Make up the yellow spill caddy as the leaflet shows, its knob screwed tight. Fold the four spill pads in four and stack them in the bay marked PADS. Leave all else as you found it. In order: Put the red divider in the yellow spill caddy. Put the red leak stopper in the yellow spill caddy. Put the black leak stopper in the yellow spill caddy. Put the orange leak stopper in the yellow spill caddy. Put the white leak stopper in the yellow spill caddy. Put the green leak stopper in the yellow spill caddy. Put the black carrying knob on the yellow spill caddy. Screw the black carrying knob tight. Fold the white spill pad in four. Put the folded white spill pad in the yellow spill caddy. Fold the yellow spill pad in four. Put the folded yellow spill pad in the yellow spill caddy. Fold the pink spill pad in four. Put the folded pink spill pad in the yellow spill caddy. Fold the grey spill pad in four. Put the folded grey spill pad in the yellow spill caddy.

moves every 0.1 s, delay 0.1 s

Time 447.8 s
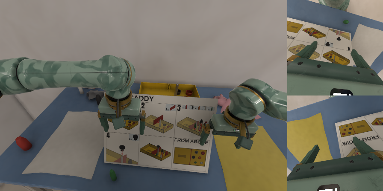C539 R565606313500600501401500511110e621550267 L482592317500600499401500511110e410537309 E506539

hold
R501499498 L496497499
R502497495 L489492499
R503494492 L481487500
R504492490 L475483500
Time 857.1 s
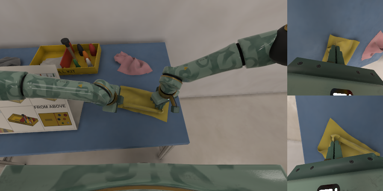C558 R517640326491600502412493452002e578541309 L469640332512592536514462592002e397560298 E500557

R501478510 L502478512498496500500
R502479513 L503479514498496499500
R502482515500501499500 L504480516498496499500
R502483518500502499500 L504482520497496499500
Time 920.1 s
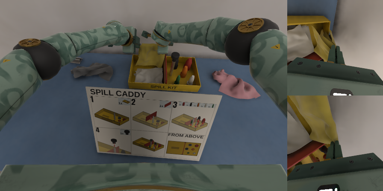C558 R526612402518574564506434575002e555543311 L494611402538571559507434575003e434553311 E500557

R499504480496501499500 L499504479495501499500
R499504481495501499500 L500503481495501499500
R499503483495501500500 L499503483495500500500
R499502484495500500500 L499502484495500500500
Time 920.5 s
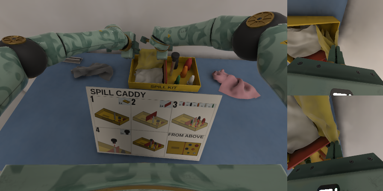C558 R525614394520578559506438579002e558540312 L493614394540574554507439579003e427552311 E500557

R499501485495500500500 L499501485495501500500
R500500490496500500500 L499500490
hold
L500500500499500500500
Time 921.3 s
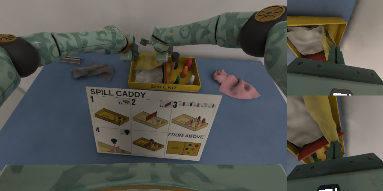C558 R525615388520582554507444583002e560538312 L492615389540578549507444583003e423551310 E500557

hold
hold
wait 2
R499501495498500500500 L500501494498500500500
R499503490496500500500 L500502489496500500500
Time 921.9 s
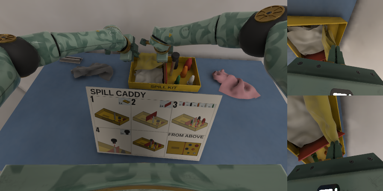C558 R525615388520582554507444583002e560538312 L492615388540578549507445583003e423551310 E500557

R499503487495500500500 L499503487495500500500
R498504485494500500500 L499505486495500500500
R498506485494500501500 L499506485494500501500
R499508485494500501500 L499507484494500501500
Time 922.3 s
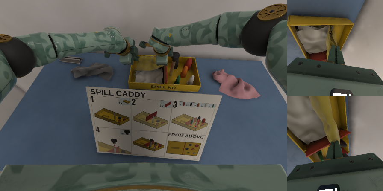C558 R524617383520586548507450587002e560537312 L492616384540581544507450586003e421550310 E500557

R499509484494500500500 L499509484494500500500
R499510485494500500500 L499511485494500500500e499500500
R499512485494500500500 L499512486494500500500
R499513485495501500500 L500512486495500500500
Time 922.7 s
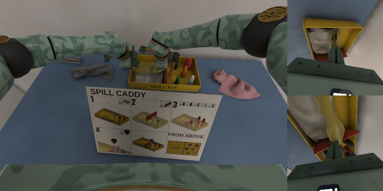C558 R524622376519590539507459591002e561538312 L491621376539585535507459591003e420551310 E500557

R499514486495501500500 L499514486495500501500
R499514487494500501500 L499514487494500501500
R499513489495500501500 L499513488494500500500
R500513490495500500500 L500513489495500500500
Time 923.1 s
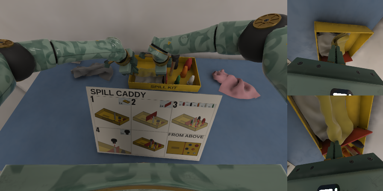C558 R523628370518593532508467594002e561541312 L491628371538588528507467594003e420553309 E500557

R499513490495500500500 L499513491495500501500
R499511492496500501500 L499512492495500501500
R500511493496500501500 L500511493496500500500
R500510494496500500500 L500510494497500500500
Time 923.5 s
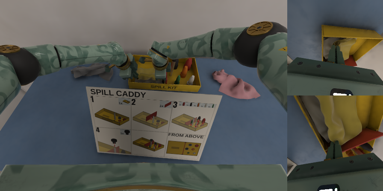C558 R523634366518595525508473596002e560545311 L491633367538590522508474596003e421556309 E500557

R500505497 L499505496
hold
hold
hold
hold
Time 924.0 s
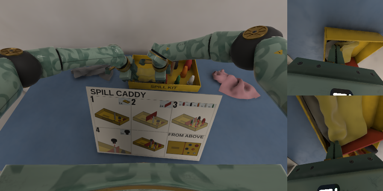C558 R523636365518596523508476597002e560547311 L490635366538590520508475597003e421558308 E500557

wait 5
R500500499500500500513 L500500500500500500513
R500501499 L500501500
R500502500 L501502499
hold
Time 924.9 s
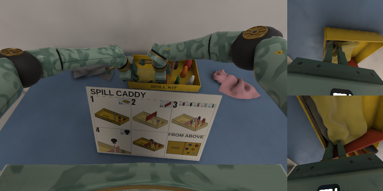C558 R523636365518596523508476597015e560547311 L490636366537591520508475597016e421558308 E500557

hold
hold
hold
R500490498 L499490499
R499481497499501501500 L498481498499501500500
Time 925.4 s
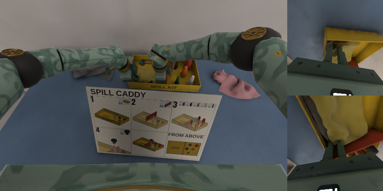C558 R523636365518596522508476597015e559547311 L491636366537591520508476597016e422558308 E500557

R499475496 L497475497499501501500
R499473496499500501500 L497472497499500502500
R498470496499499502500 L496470497499499502500e492476503
R498469496499499502500 L494469496499499503500
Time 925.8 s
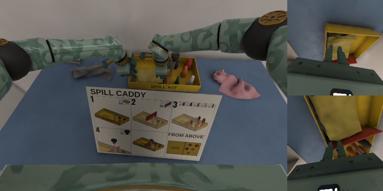C558 R522625364516596521509477597015e563540312 L489625365536591519508477597016e418552309 E500557

R498467495499499502500 L492467496499499504500
R498466495499499503500 L491466496499498505500
R498466496499499503500 L490465495499498506500
R499467496499499503500 L489465495499498507500
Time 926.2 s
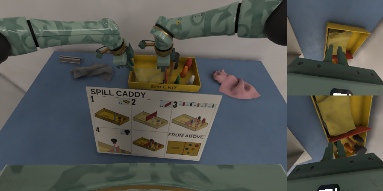C558 R521612362512597521508478597015e568530311 L486612363530593519507478597016e414541310 E500557

R499466495499498503500 L489466495499498507500
R500466495499498503500 L490467495499498506500e497472497
R502468495499498503500 L490467494499498506500e499472497
R503469495499499503500 L490468494499498506500e500474497
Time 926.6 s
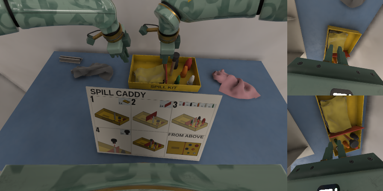C558 R521596360507598520506479598015e573521309 L480596361520596519506479598016e412529309 E500557

R504471495498499503500 L491471495498498506500
R504474495498499502500 L491473495498498505500
R504475496499499502500 L492475496498499504500
R504479496499499502500 L493480495499499504500
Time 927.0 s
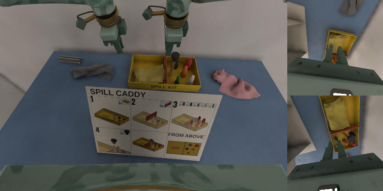C558 R523583358502598518505481598015e578514306 L476583359511598518505482598016e412518307 E500557

R502488497 L496487497499499503500
hold
R500500500
hold
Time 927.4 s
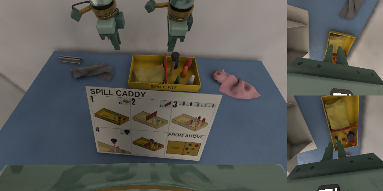C558 R523579357501598518505482598015e580512305 L475579358508598517505483598016e412515306 E500557

hold
R500499499 B500497499
B500490497
B499483495
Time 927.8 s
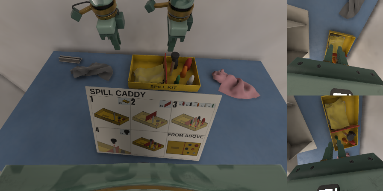C558 R524579357501598518505482598015e580512305 L475579358508598517505483598016e412515306 E500557

B499476494
B499469492
B498463490
B498458488
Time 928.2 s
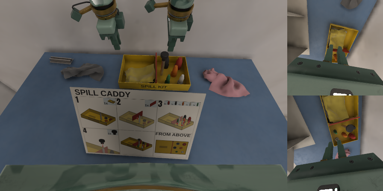C558 R524579357501598518505482598015e578512305 L475579358508598517505483598016e410515306 E500557

B498453487
B498449486
B498446485
B497444484
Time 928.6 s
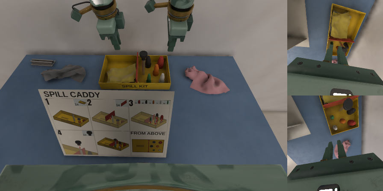C558 R524579357501598518505482598015e580512305 L475579358508598517505483598016e413515306 E500557

B497442484
B498442484
B497443484
B497444485
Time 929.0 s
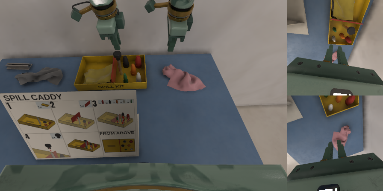C558 R523579358501598518505482598015e576512305 L475579358508598517505483598016e409515306 E500557

B498447486
B498449486
B498453487
B498458488
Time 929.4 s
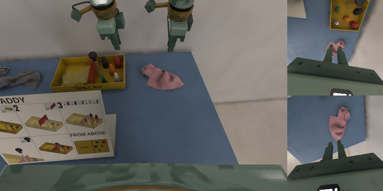C558 R523579357501598518505482598015e577512305 L475579358508598517505483598016e409515306 E500557

B498464490
B499471492
B499477494
B499484495
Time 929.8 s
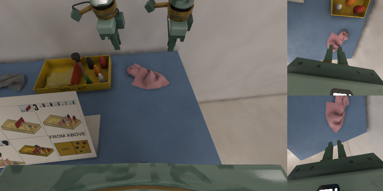C558 R523579358501598518505482598015e578512305 L475579358508598517505483598016e410515306 E500557

B500491497
hold
hold
hold
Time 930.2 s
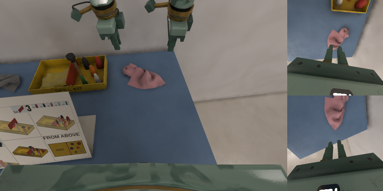C558 R523579357501598518505482598015e580512305 L475579358508598517505483598016e412515306 E500557

hold
hold
Le501496499
Le507483497
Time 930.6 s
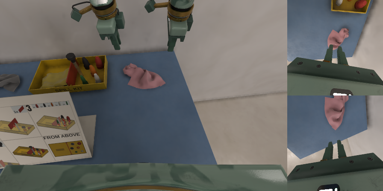C558 R523579357501598518505482598015e580512305 L475579358508598517505483598016e412515306 E500557

L500499499e511475495
L501498499e513474494
Le516475494
L500499499500501500500e516476493
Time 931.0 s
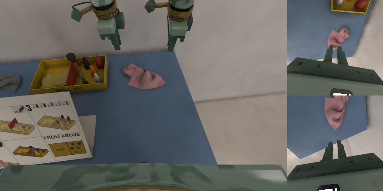C558 R523579358501598518505482598015e580512305 L475579358508598517504483598016e416506304 E500557

Le515481494
hold
hold
hold
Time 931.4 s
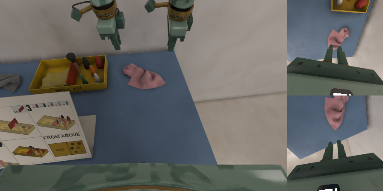C558 R523579357501598518505482598015e580512305 L475578358508598517505483598016e422498302 E500557

R499502500500501501512 L500503500500502501512
R500506500500503501500 L501506500501505501500
R500510501500505502500 L502510501501509502500e494513505
R499512502500506502500 L502512502502511502500e492519508
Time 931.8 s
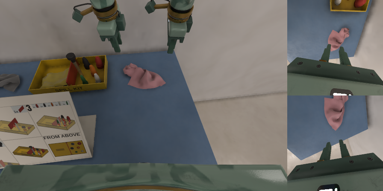C558 R523581358500598518508482598027e580513305 L475580358508598517511482598028e422499302 E500557

R499513503500507502500 L501514502502513503500e492520507
R499515503500508503500 L501515501502514503500
R499515502501508503500 L502516502502514503500
R499514503501508503500 L503516502503515503500
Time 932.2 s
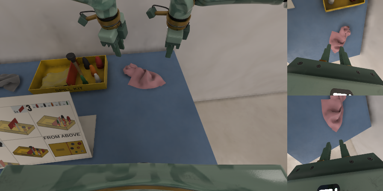C558 R523587359498598518520483597027e580517306 L476587359507598518531481593028e419507306 E500557

R499515503500508503500 L503515501503515503500
R499516502500508503500 L502515501502514503500
R499515502501508503500 L502516502502514503500
R499515503501509503500 L502516502502515503500
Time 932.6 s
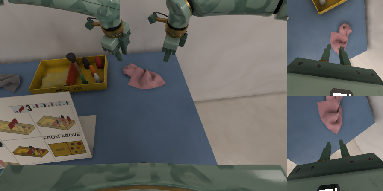C558 R523594360496598518532484593027e580522307 L477594360506598520552480583028e420513308 E500557

R500515503500508503500 L502516501503515504500
R499515502500508503500 L502515501503514503500
R499515502501508503500 L502515502502514503500
R499515503501508503500 L502516502502514503500
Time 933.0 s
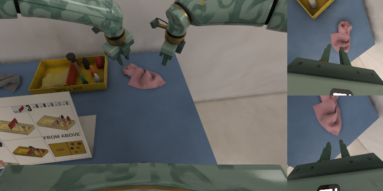C558 R522601362494598519545485588027e580527308 L478601361506597522570480569028e420519309 E500557

R499515503500508503500 L502516502502515503500
R499515503500508503500 L503515502503515503500
R499515503500508503500 L503515501503514503500e503510502
R499515502501508503500 L502516501502514503500e505508502
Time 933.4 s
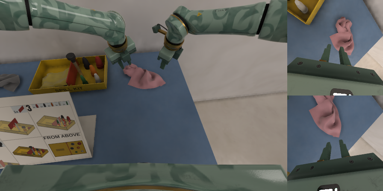C558 R522608363492598520556487582027e580532308 L479608362507597524584482551028e421525311 E500557

R499515502501508503500 L502515502502515503500e504510502
R500515503500508503500 L502516502502515503500e502515502
R499515503500508503500 L502516501503514504500
R499515503501508503500 L502516501503514503500
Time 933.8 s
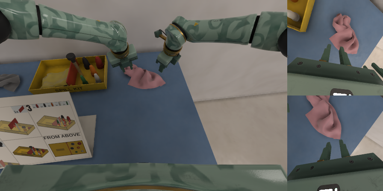C558 R522615365490597522566490575027e580538309 L480616363508597525594485530028e423530311 E500557

R499515503501508503500 L503515501502515503500
R499515503500508503500 L502515502502514503500
R499515503500508503500 L502515502503514503500
R500515503500508503500 L502516501503515503500
